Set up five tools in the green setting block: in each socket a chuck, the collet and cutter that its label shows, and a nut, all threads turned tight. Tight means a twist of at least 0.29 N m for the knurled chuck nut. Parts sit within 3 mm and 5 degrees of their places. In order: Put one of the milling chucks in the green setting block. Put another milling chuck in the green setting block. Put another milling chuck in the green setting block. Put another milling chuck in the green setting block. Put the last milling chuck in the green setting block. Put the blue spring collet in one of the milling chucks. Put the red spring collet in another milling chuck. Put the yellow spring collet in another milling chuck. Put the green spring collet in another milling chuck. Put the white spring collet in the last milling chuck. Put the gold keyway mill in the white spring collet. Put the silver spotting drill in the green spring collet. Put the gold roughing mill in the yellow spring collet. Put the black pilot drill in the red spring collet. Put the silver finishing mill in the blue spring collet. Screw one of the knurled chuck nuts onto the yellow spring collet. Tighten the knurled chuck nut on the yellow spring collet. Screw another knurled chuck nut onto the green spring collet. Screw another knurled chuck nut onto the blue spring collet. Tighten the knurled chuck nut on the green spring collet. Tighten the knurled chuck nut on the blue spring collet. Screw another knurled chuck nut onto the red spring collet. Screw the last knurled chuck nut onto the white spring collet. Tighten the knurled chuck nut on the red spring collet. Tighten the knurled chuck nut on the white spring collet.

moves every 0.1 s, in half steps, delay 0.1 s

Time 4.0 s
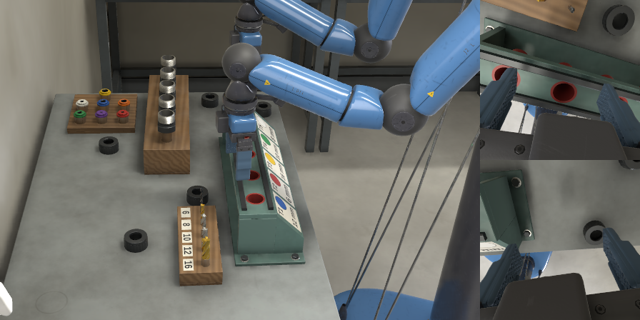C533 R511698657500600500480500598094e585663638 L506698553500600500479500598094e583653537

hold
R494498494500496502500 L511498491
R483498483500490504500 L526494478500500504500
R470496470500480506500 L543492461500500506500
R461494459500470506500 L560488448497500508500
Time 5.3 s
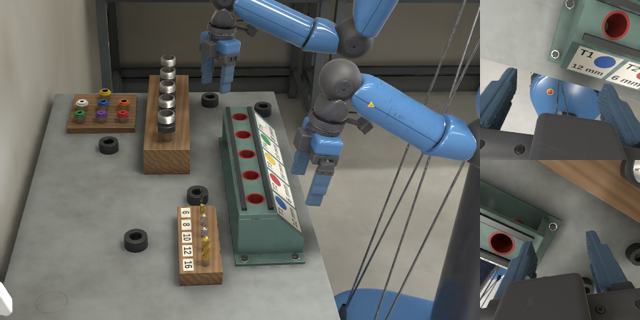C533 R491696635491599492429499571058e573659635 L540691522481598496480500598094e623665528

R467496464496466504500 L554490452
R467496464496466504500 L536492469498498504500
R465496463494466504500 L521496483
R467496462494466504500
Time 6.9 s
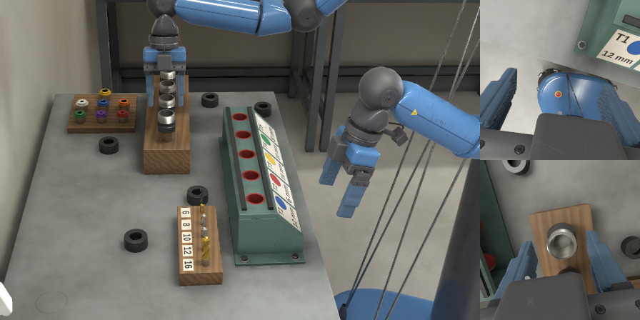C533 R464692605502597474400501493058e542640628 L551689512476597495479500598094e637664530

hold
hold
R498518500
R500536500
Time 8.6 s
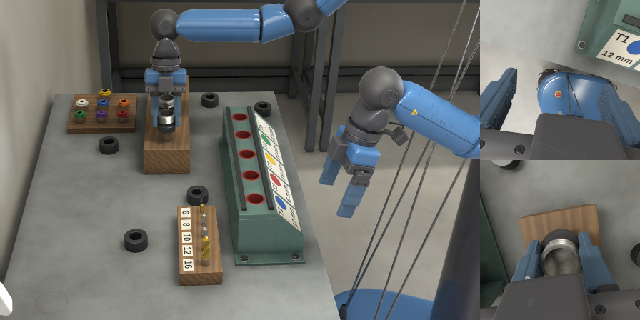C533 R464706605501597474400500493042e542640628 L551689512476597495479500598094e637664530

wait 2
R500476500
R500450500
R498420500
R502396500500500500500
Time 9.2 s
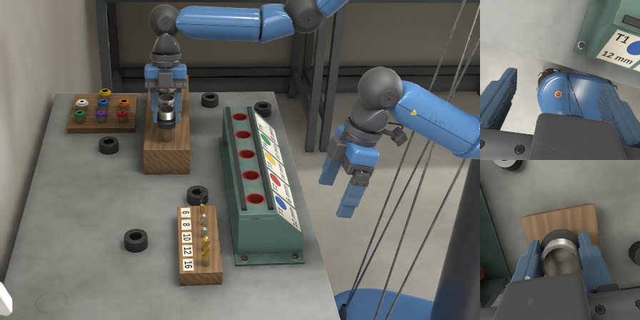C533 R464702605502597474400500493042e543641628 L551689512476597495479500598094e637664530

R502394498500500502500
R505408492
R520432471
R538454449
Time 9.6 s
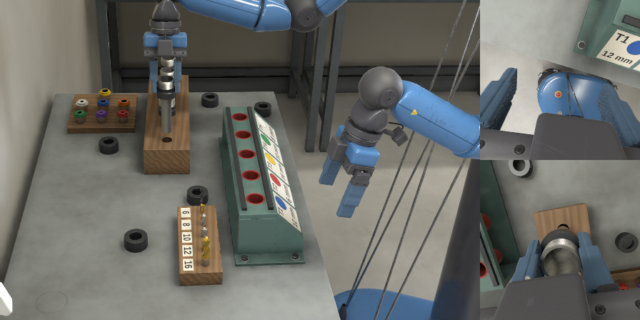C533 R464681605501597474400499493042e542640627 L551689512476597495479500598094e637664530

R551472429
R558480420500498502500
R562484416498498504500
R562486416
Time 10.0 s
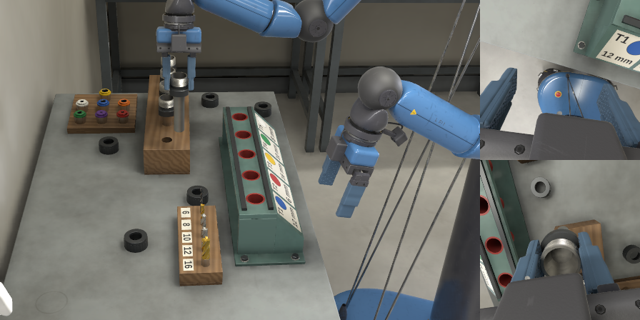C533 R474675591501597474400499493042e548644621 L551689512476597495479500598094e637664530

R562486416498500504500
R560486418498498504500
R560486418498498504500
R560484418
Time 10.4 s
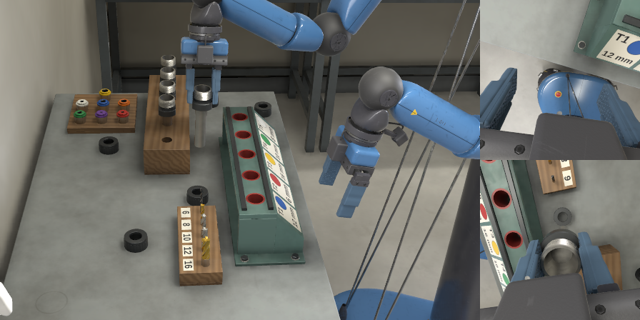C533 R488673572498596473400495492042e557649615 L551689512476597495479500598094e637664530

R562484418498500500500
R562486418
R562488418498498498500
R562492418500498496500
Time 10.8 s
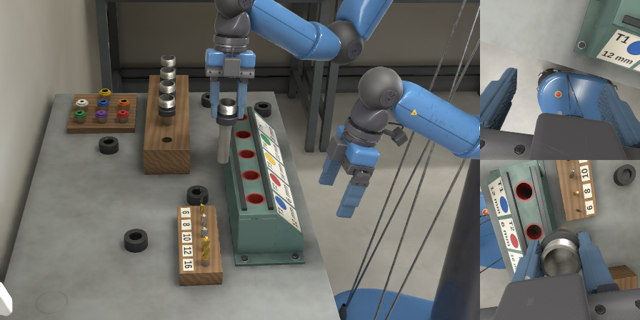C533 R501671553497596472400495492042e563651608 L551689512476597495479500598094e637664530

R558504424502498494500
R549518435502500494500
R533526460502500496500
R517526483
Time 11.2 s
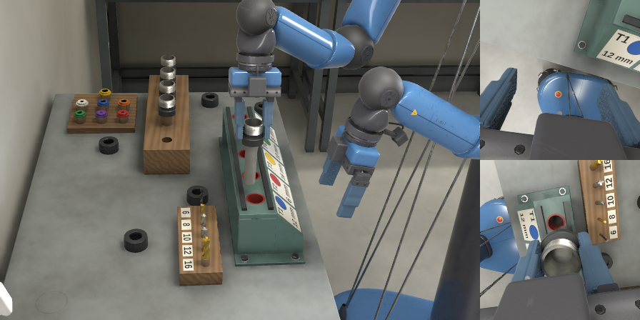C533 R514673536501596473400499491042e567650600 L551689512476597495479500598094e637664530

R506514496
R500502502
hold
hold
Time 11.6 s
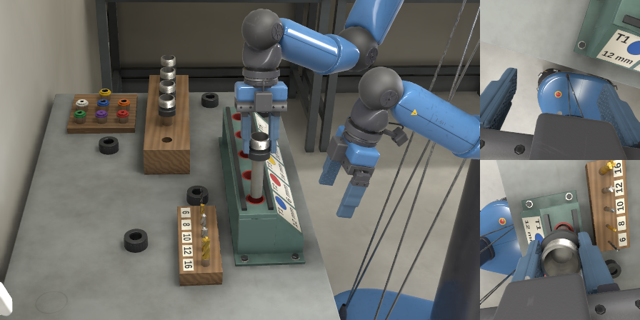C533 R516677534502597474400500491042e569651600 L551689512476597495479500598094e637664530

hold
hold
R502494502
R502492502
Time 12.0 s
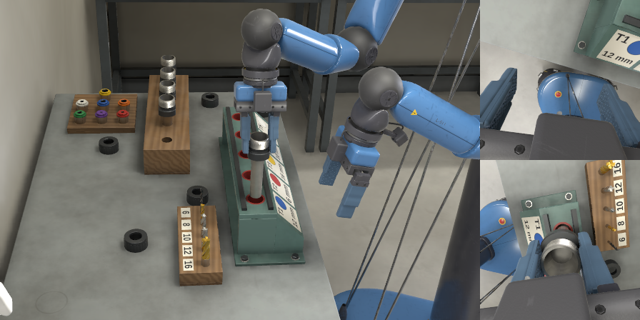C533 R516677534502597474400500491042e568651600 L551689512476597495479500598094e637664530

hold
R502494500
hold
hold
R502514502
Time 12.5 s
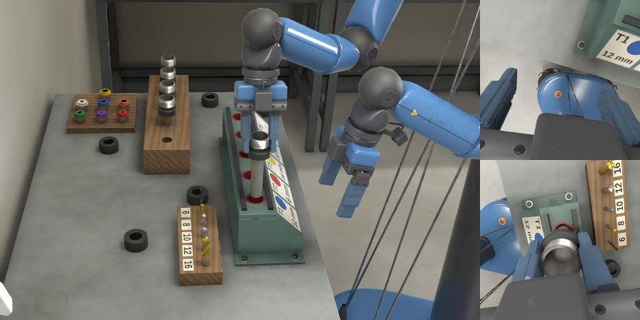C533 R516677534502596474400500491042e569651600 L551689512476597495479500598094e637664530

R500536504502500498500
R500554504
R500562502500500500500
R502568502
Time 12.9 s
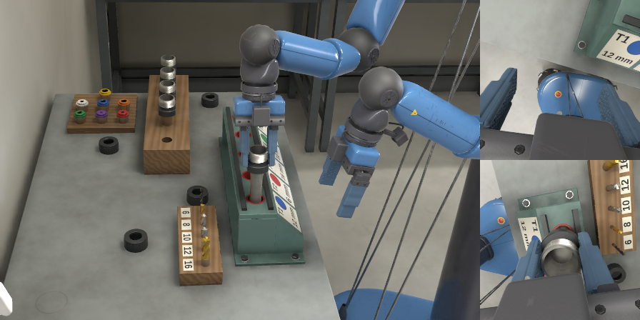C533 R515687534503597475400501491042e570652601 L551689512476597495479500598094e637664530

R502566500
R502550500
R502534502
R500522502
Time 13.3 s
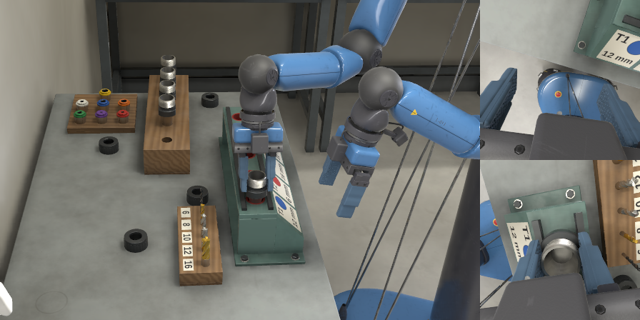C533 R516701534503597474400500491042e572653603 L551689512476597495479500598094e637664530

R500520502500500500513
R502510500
hold
hold
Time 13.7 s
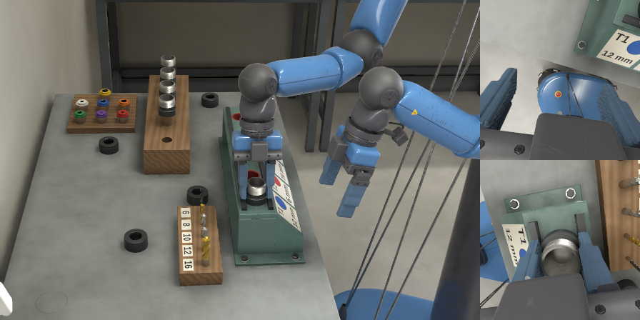C533 R516704534503597474400500490042e572654603 L551689512476597495479500598094e637664530

hold
hold
hold
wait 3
R500502502
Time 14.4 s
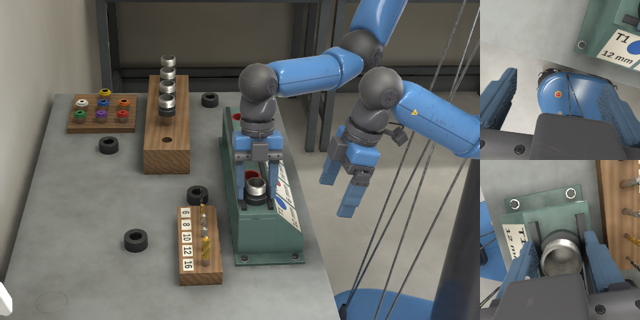C533 R516704534503597474400500490055e572654603 L551689512476597495479500598094e637664530

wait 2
R500496502 L500494500
R500484502e500482500 L500482500e500482500
R498468500e500464500 L500468500e502464500
R500460500e500458500 L500462502e502458500
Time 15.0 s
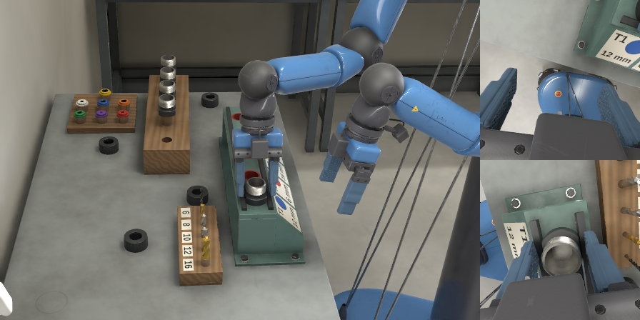C533 R516702534503597475400500490055e572652604 L551686512476597495479500598094e637663530

R502466500e502466500 L502466502e502466500
R502480500e502480500 L502480500e502480500
hold
hold
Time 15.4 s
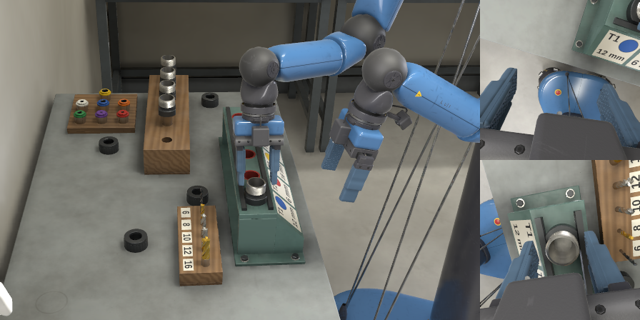C533 R516696534503597475400500490055e572645604 L552680512476597495479500598094e637655530

hold
hold
R498496502 L500498500
R491484515
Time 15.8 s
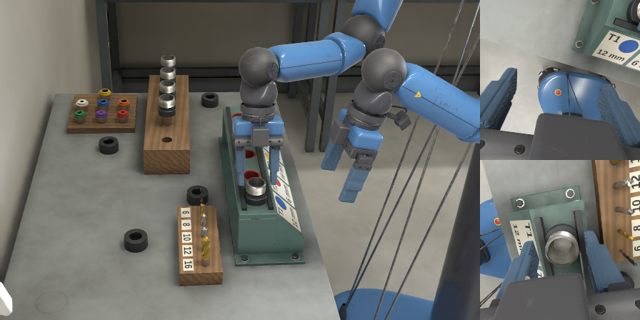C533 R516696534503597475400500490055e572645604 L551680512476597495479500598094e637656530

R482474533
R466480560
R452488583
R447496592
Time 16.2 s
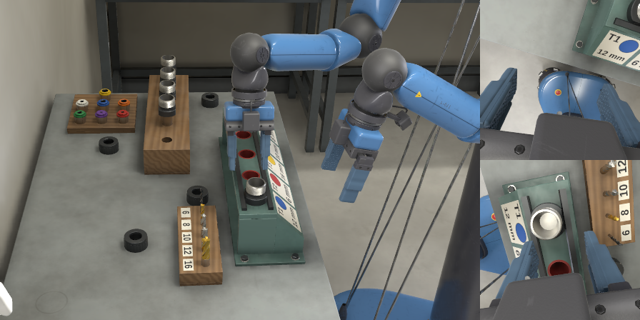C533 R510692544503597474400500491055e571646607 L551680512476597495479500598094e637656530

R447500594500502500503
R445500594
R445500592
R445500592
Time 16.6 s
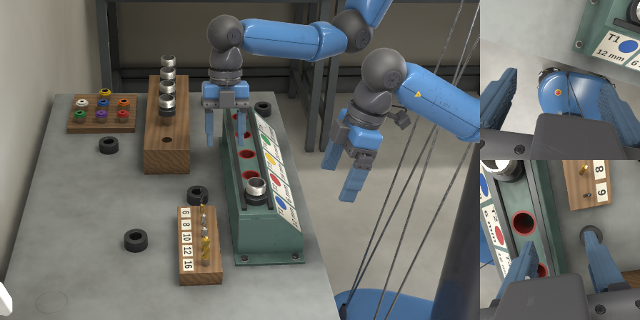C533 R498692565503597474400500491056e568647614 L551680512476597495479500598094e637656530

R445500592
R445500592
R445500592502502500500
R447500592
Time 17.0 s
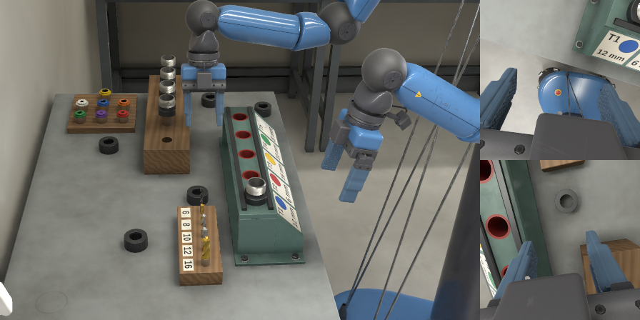C533 R485692586503597474400500491058e561645621 L551680512476597495479500598094e637656530

R445500594
R445500594
R445500592500502502500
R447500590
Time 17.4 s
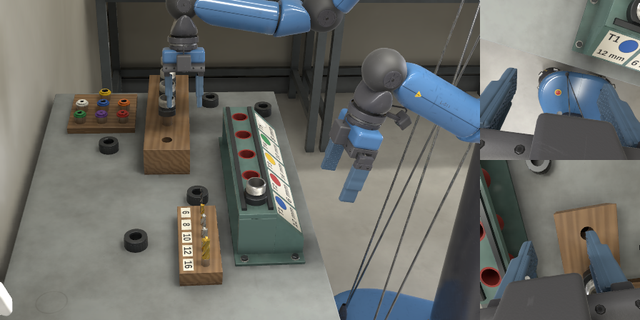C533 R473692607503597474400501492058e552640628 L551680512476597495479500598094e637656530

R452500585
R461498565
R475498542
R489500519
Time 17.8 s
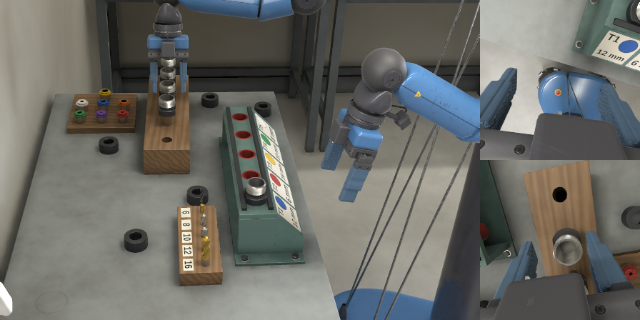C533 R463692623502596474400500493058e543633635 L551680512476597495479500598094e637656530

R498498506
hold
hold
hold
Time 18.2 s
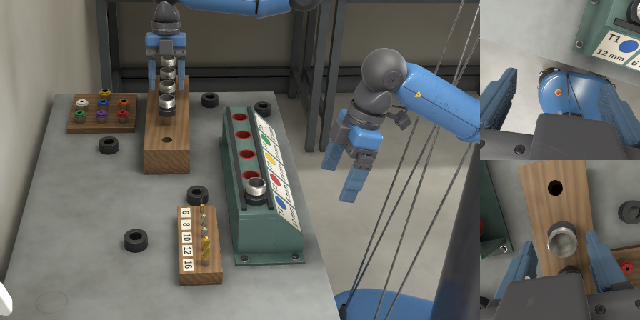C533 R463692625502597474400500493058e541631636 L551680512476597495479500598094e637656530

hold
R500518498
R498538496
R498548496
R500550498
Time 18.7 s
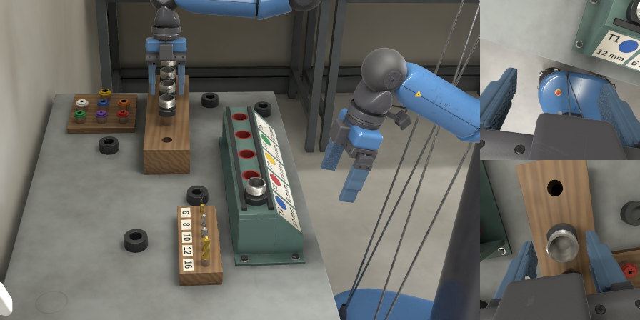C533 R463697625502597474400500493058e541631636 L551680512476597495479500598094e637656530

R500542500
R500528502
R502514502
hold
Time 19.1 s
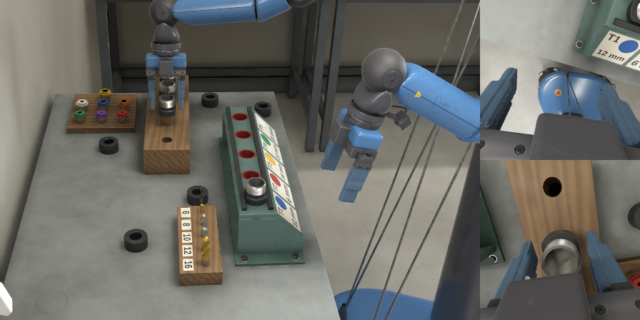C533 R462706625502597474400500493058e539628636 L551680512476597495479500598094e637656530

hold
R500498500500500500472
hold
hold
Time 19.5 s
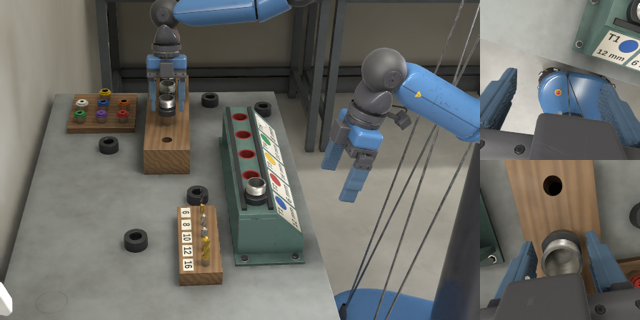C533 R463706625502597474400500493058e539628636 L551680512476597495479500598094e637656530

hold
hold
hold
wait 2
R500476500
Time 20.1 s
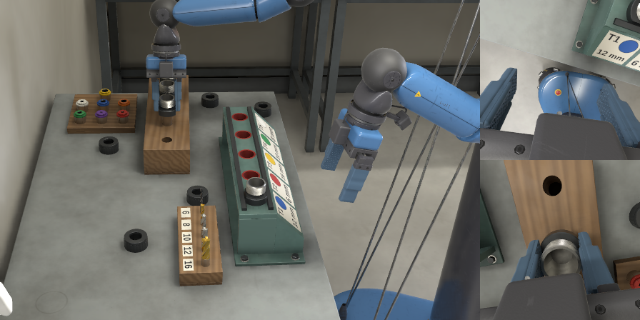C533 R463706625502597474400500493042e539628636 L551680512476597495479500598094e637656530

R500450500
R498422498
R500400498
R502394498500500502500
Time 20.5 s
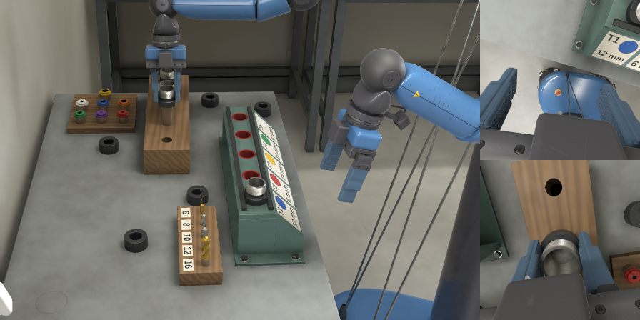C533 R462698625502597474400500493042e541631636 L551680512476597495479500598094e637656530

R504406494
R520432473500500502500
R533454452
R549472433
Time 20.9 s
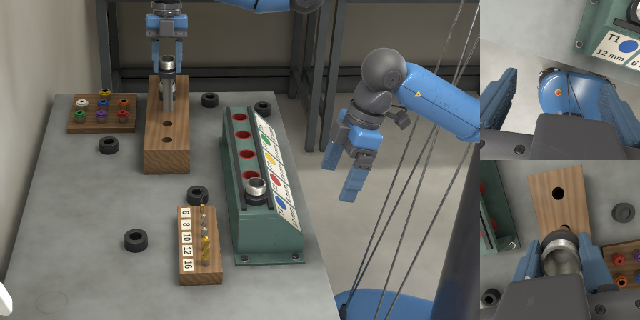C533 R464678622501597474400499493042e543633635 L551680512476597495479500598094e637656530

R558478422
R562484416500498500500
R562484418
R560486420498498502500
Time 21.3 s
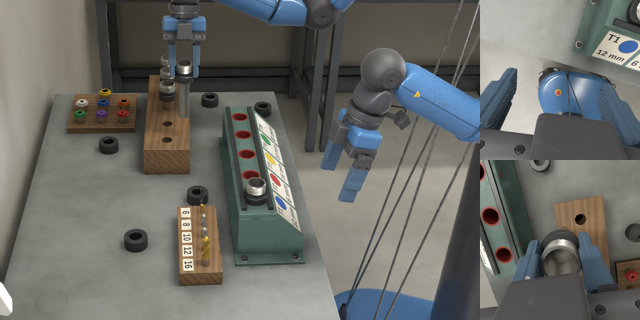C533 R476675606501597475400499493042e552640628 L551680512476597495479500598094e637656530

R558486418
R560486418498498502500
R560486418498498504500
R560486418
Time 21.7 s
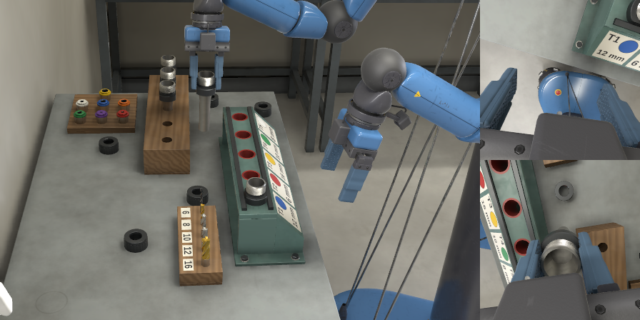C533 R489672587500597474400497491042e561645622 L551680512476597495479500598094e637656530

R560486418498500502500
R562488420498500500500
R560492422500498498500
R555506428500498496500
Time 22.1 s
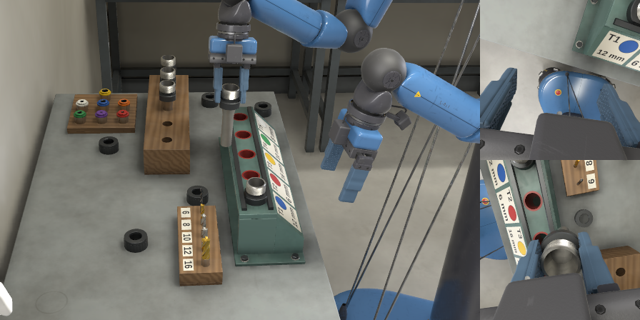C533 R503670569498596473400496491042e569648616 L551680512476597495479500598094e637656530

R549518435500500494500
R533526460502500494500
R515526483
R506514496
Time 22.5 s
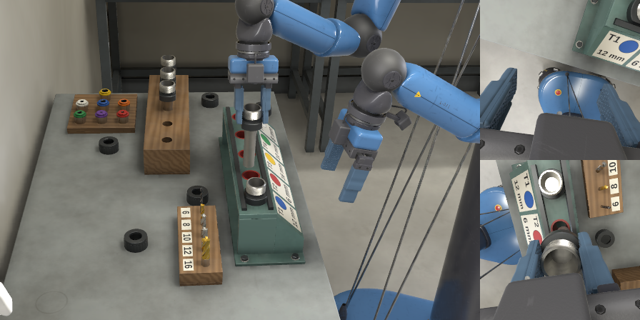C533 R513675555502597474400500491042e573648612 L551680512476597495479500598094e637656530

R502502502
hold
hold
R502512502
